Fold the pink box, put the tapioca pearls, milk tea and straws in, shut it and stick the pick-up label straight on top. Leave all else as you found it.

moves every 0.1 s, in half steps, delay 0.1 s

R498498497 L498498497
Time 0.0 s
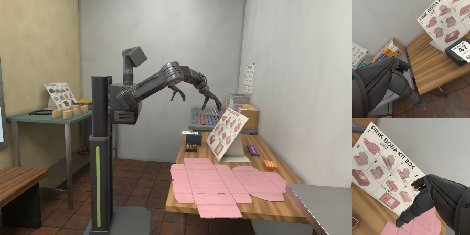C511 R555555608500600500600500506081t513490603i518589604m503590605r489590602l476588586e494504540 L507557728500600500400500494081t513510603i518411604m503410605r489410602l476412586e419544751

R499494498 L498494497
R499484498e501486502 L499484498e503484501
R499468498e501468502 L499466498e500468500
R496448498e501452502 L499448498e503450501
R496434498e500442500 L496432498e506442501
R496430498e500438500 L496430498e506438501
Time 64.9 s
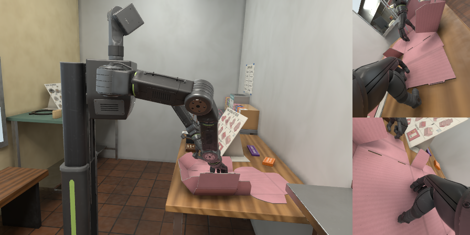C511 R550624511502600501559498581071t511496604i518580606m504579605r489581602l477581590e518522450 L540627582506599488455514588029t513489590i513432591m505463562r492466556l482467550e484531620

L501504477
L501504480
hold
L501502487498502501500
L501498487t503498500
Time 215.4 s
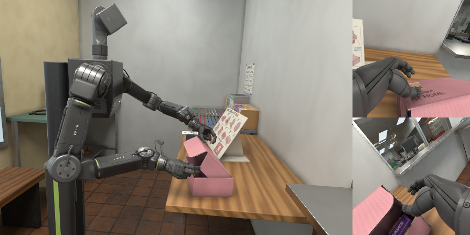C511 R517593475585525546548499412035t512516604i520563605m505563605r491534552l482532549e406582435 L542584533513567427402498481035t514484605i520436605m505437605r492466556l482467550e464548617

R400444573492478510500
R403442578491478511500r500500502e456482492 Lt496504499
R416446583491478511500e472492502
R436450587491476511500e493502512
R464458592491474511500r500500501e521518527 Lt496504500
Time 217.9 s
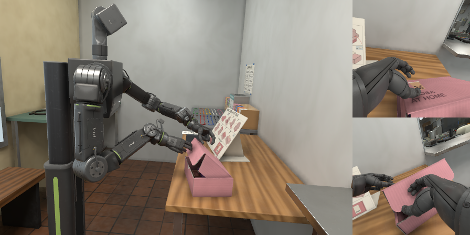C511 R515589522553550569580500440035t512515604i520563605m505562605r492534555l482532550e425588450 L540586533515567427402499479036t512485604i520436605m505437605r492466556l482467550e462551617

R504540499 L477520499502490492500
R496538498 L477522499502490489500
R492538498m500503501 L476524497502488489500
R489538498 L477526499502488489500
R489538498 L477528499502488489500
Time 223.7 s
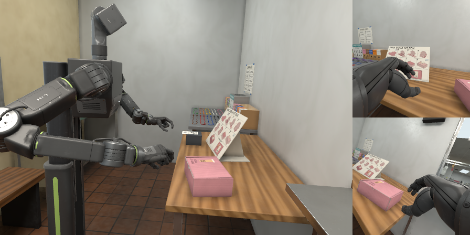C511 R489578443537574555579443523035t512515604i520563605m505563606r492534555l482532550e384545405 L492584596567559455427541445031t512483605i520439605m505439605r492466556l482467550e392529637

R479488451478478486500e485538535 L479502575515496494500e383562420
R475486445475476485500e489538534 L484508586522494493500e398568414
R475488449478478486500 L489510580522494493500e416590402
R479490459482482488500 L498516569521492495500e432640358
R484492465483484490500 L503516558519494496500e458682311
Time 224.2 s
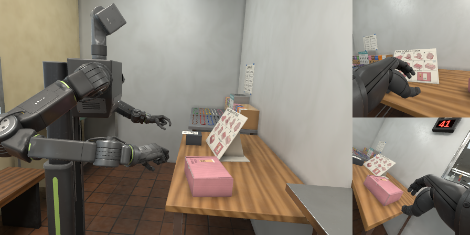C511 R485576434537578550570441540035t512515604i520563605m505563606r492534555l482532550e382551410 L489584610571560463430549448031t512483605i520439605m505439605r492466556l482467550e373544621

R485492467486486490500e502508506 L505518550518496498500e495684300
R481492457482482488500e506518508 L510524554523498494500e533650342
R476488446477476484500e509516506 L518532570532498490500e564614391
R477488453478478486500e508510502 L526540591541494489500e584592431
R484490470 L531544607545492488500
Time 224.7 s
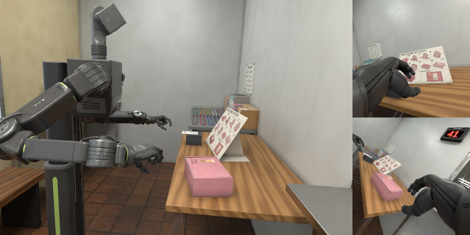C511 R481574426538581545559441555035t512515604i520563605m505563606r492534555l482532550e382553411 L491588622574563475434560455031t512483605i520439605m505439605r492466556l482467550e378572593

R493496486492492496500 L535546612548492489500
R498498494 L533546613550492488500
L534546615550492488500
L534546615550492488500
L534546615550490488500
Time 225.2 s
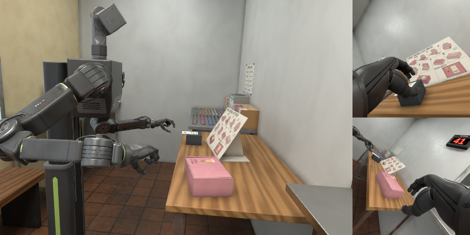C511 R480573423539582543554442561035t512515604i520563605m505563606r492534555l482532550e383553411 L497597644580560498441577474031t512483605i520439605m505439605r492466556l482467550e399583590

L534548615551490490500
L534548615551490490500
L534548615551492490500
L526536589540492492500
L515522555525494495500
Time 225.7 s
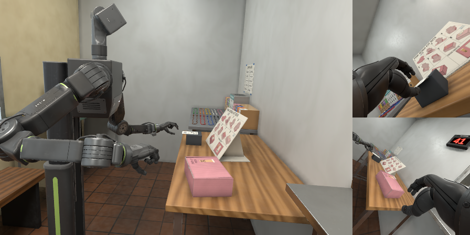C511 R480573423539582543555442561035t512515604i520563605m505563606r492534555l482532550e383553411 L504606667584550520449586498031t512483605i520439605m505439605r492466556l482467550e423580601

hold
hold
hold
hold
L525504498
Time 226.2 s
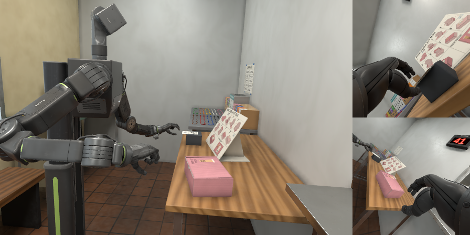C511 R480573423539582543555442561035t512515604i520563605m505563606r492534555l482532550e383553411 L506607672584547526451587504031t512483605i520439605m505439605r492466556l482467550e427579604

L547506495
L557504495
L554502495
L545500496
L538500496
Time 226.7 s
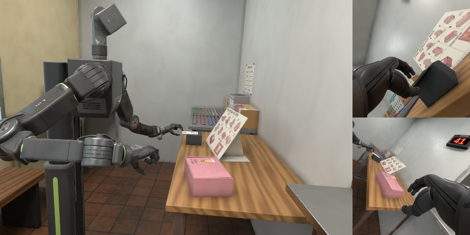C511 R480574423538582543555442561035t512515604i520563605m505563606r492534555l482532550e383553411 L514608671584547526450587504031t512483605i520439605m505439605r492466556l482467550e433576606

L528498498
L516498499
hold
hold
hold
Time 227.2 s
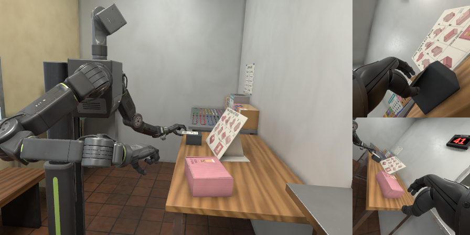C511 R480573423538582543555442561035t512515604i520563605m505563606r492534555l482532550e383553411 L518608671584547526450587504031t512483605i520439605m505439605r492466556l482467550e436575606

Lt500496500i500503500m500502500
Lt500494500i500505500m500505500
Lt500494500
Lt500495500i500505500m500505500
Lt500495500i500505500m500505500
Lt500495500i500505500m500505500
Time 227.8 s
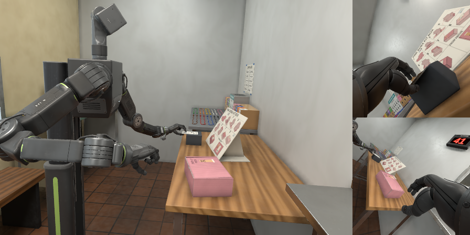C511 R480573423538582543555442561035t512515604i520563605m505563606r492534555l482532550e383553411 L519608671584547526450587504017t513475605i520446605m505446605r492466556l482467550e436575606

Lt500495500i500505500m500505500
Lt500495500i500505500m500505500
Lt500495500i500505500m500505500
Lt500495500i500505500m500505500
Lt500495500i500504500m500505500
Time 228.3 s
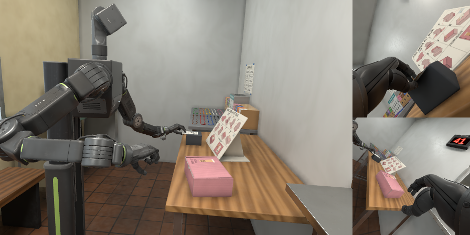C511 R480573423539582543555442561035t512515604i520563605m505563606r492534555l482532550e383553411 L518608671584547526450587504003t513468605i520452606m505453605r492466556l482467550e436575606

Lt500495500i500500499m500505500
Lt502484493i498509496m499506496r500500499l501500499
Lt504470483i496517492m499513491r500500497l501500498
Lt507462473i495522489m498520486
Lt506466476l500500498
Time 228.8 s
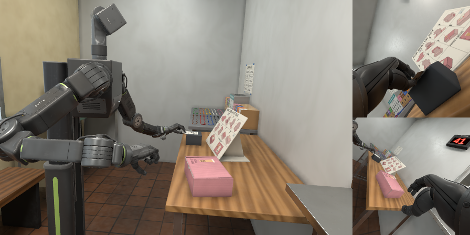C511 R480574423539582543555442561035t512515604i520563605m505563606r492534555l482532550e383553411 L518608671584547526451587504000t513463603i520454605m503455605r492466554l483467549e436575606

Lm500520487r500500498l500500498
Lr500500498
Lr500500498l501500498
hold
Lm498520486r500500498l500500498
hold
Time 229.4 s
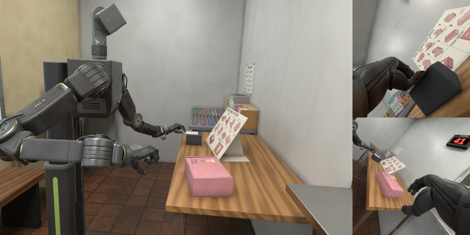C511 R480574423539582543555442561035t512515604i520563605m505563606r492534555l482532550e383553411 L518607671585546526451587504000t513462603i519454605m505454605r492467550l483467545e436575606

hold
Lt504468477r499499498l500499498
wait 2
L499500498
L499492498r500499499l500499499
L497486499e493510486
L496478501
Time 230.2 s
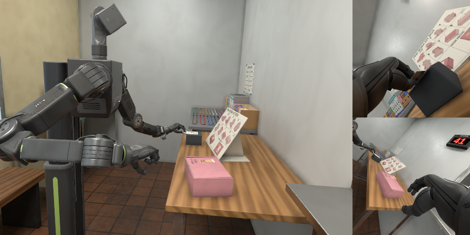C511 R480574423539582543555442561035t512515604i520563605m505563606r492534555l482532550e383553411 L519607671584547526451587504000t513462603i519455605m505455605r491465547l482465543e436576606

L493466500
L488454501
L483444500t505469479m498520486r500499500
L479436502t504475486i497516492m498518489
L472426502t503480489i497514493m498515490
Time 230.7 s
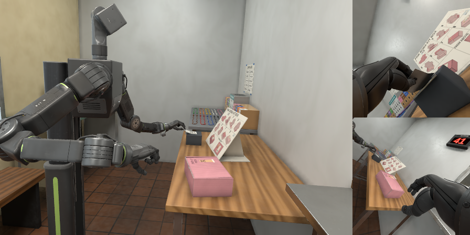C511 R480573423539582543555442561035t512515604i520563605m505563606r492534555l482532550e383553411 L517600671584547526450587504000t512461602i519455605m505455604r492465547l482465542e431578603

L463420503
L451416502
L441416502t503475486m498517489
L432422503t504471482i494514493m497519487e428500501
L429430502t505468479i493516492m497521486e432498500
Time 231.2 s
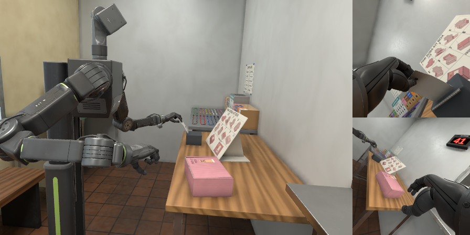C511 R480573423538582543555442561035t512515604i520563605m505563606r492534555l482532550e383553411 L509585671584548526450586504000t512463603i522457604m506455605r492464547l482465542e417580603

L446450503i494516491
Li495518490m498520485
L486488500
Lt505474485i496514493m498518488r500499499
Lt504478489i497512494m499515490
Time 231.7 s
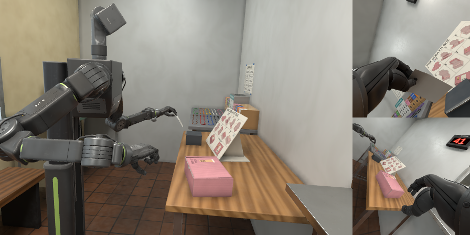C511 R480573423539582543555442561035t512515604i520563605m505563606r492534555l482532550e383553411 L501577672584547526450587504000t512462603i520456605m505455604r492464547l482465542e411579603

hold
Li495511495 B500499500
Li498513494 B498491500
Li499514493 B494476500
B491461500
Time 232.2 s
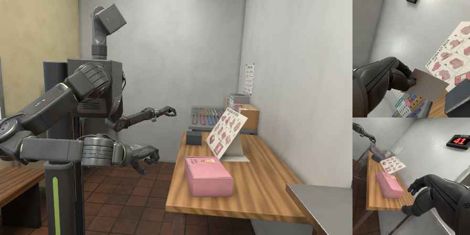C511 R480573422538582542555443561035t512515604i520563605m505563606r492534555l482532550e382553407 L501578671584547526450587503000t511462603i515455605m504456604r492463546l482465542e410579599

Li500516492 B489451500
L497490488t502478488i497513494 B488450500
Li496511495 B489456500
B493470500
B497487500
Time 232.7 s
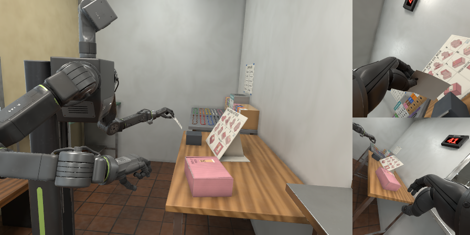C511 R475574395539581543554442561035t512515604i520563605m505563606r492534555l482532550e378553384 L496576644584547526450587504000t513463603i522457605m505456604r492463546l482465542e406579576

hold
hold
hold
hold
hold
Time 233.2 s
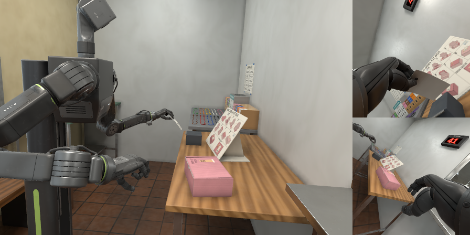C511 R475573396538582543555443561035t512515604i520563605m505563606r492534555l482532550e378553384 L496578645584547526450587503000t513463603i522456605m505456604r492463546l482465542e406579576

hold
hold
hold
Le483492511
Le458476531
